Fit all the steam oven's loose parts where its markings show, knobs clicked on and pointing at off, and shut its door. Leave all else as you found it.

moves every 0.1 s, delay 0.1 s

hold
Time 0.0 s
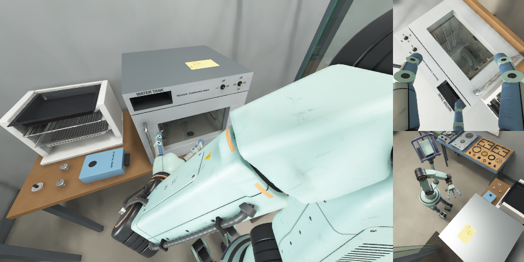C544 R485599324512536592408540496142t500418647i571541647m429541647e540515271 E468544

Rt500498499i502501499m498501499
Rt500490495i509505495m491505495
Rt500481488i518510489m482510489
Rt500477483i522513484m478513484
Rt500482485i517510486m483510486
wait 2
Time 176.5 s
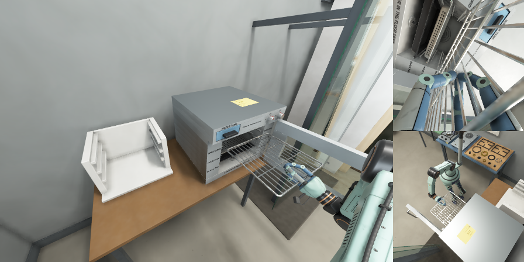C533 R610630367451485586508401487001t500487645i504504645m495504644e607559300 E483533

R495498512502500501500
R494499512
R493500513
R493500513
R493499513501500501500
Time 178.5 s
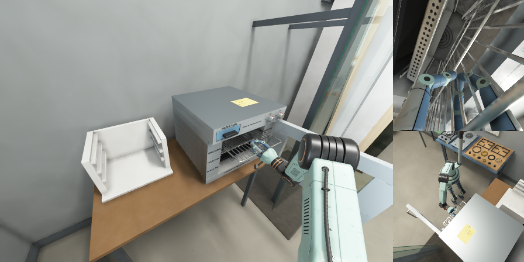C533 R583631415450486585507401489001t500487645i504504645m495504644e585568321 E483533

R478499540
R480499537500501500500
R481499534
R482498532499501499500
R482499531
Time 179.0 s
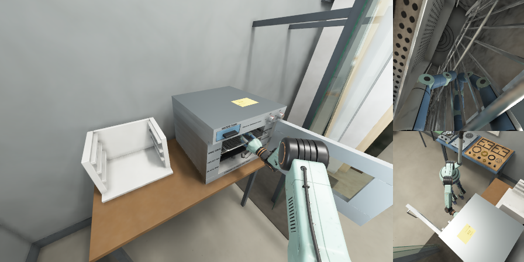C533 R570632438450487586507401489001t500487645i504504645m495504644e576578329 E483533

R485499527
R490499520499500500500
R494499511
hold
hold
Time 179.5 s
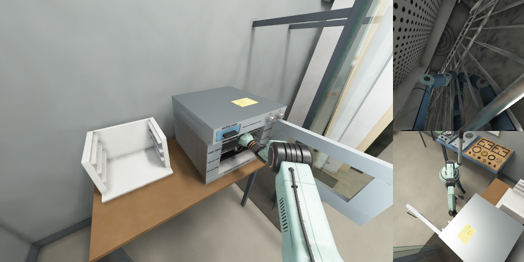C533 R564632449449489586506401491001t500487645i504504645m495504644e573583331 E483533

R501499499500501500500
hold
hold
R500499500498500498500t500535473i463477453m538477456
R500499501496500497500t500526482i471482469m529482471
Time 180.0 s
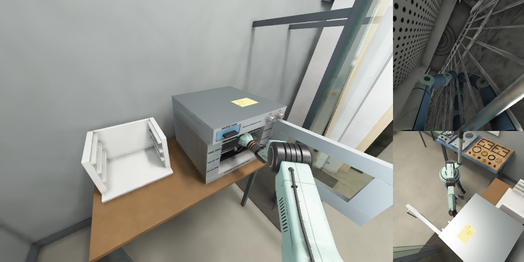C533 R564632449450490586505400492001t500487645i504504645m495504644e573582331 E483533

R500498500496500497500t500507495i494495491m507495493
R500497499496500497500t500492501i514506501m488506502
R502498497496500498500t500491502i515508502m486508503
R504498494497500499500t500491502i514507503
R508500487
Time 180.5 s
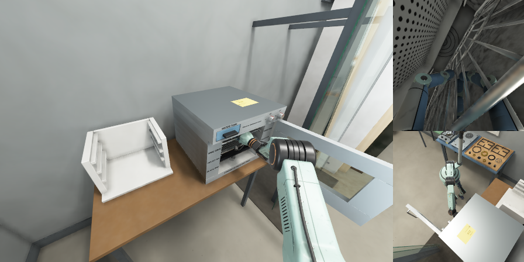C533 R564631449450499587501400499015t500481646i512507645m488507645e573578330 E483533

R512501479t500499500
R517500469
R522500461m499500500
R524500458
R524500457
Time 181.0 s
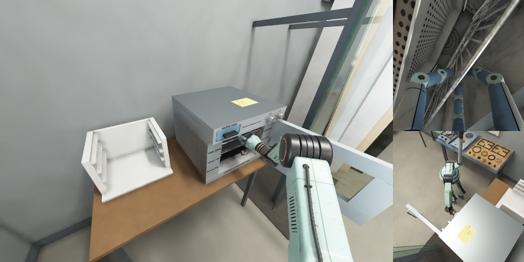C533 R572631435450500587500400500030t500476647i520511647m481511647e577569325 E483533

R524501457
R524501459
R520500465
R515500474
R509501486
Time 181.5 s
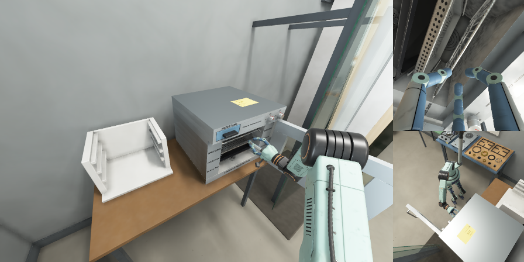C533 R585631413450500587500400500030t500477647i520511647m480511647e584561317 E483533

R503501496
hold
hold
hold
hold
R503501492496499502500t500489500i510506500m490506500
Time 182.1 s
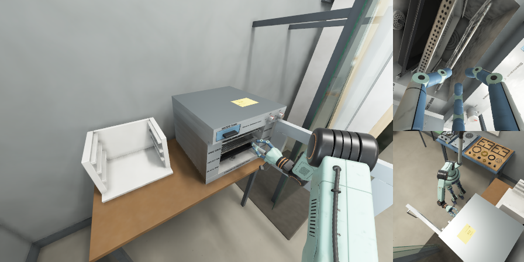C533 R587631409450500587500400500030t500477647i520511647m480511647e586560316 E483533

R506502483492499504500
R509503474488499506500
R511504468485499508500m495503500
R513505465484499509500m498501500
R513505464484498509500t500499500
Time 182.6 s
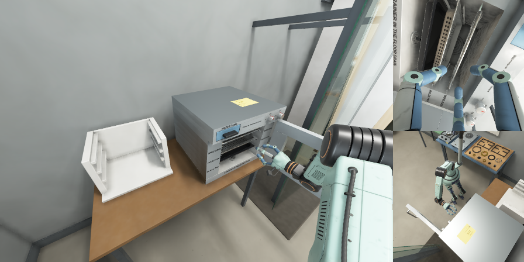C533 R592633395448513584512403523053t500466647i530517647m470517647e589553308 E483533

R513505464483498509500
R512505463483499509500
R512505463483499508500
R513505463483498509500
R513505464483499509500
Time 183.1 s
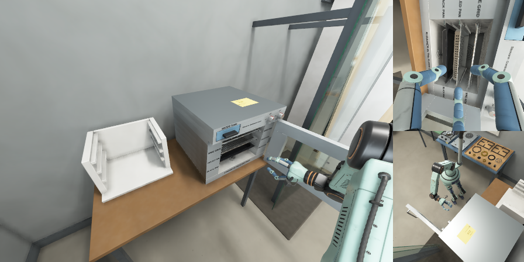C533 R599637374442529576527419552054t500465647i530517647m470517647e593547299 E483533

R512505464483499509500
R512505464483499509500
R513506463483499509500
R513506463483499508500
R512505464483499508500
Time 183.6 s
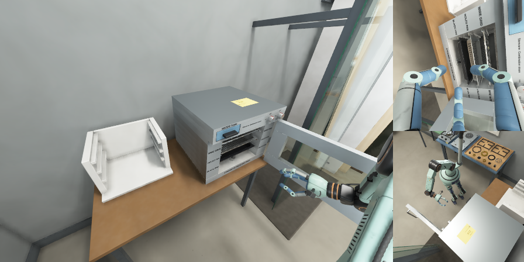C533 R605640355436540566537442572054t500465647i530517647m470517647e597544293 E483533

R512505465483499509500
R512506464483499509500
R512506464483499508500
R512505464483499508500
R512505465483499508500
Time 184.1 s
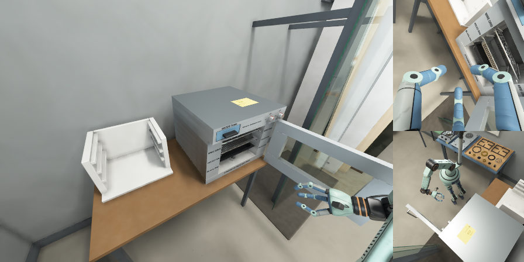C533 R611643335429548551543474586054t500465647i530517647m470517647e603544287 E483533

R511505467484499508500
R508504474488499506500
R506503482491499504500
R503501491495500503500
hold
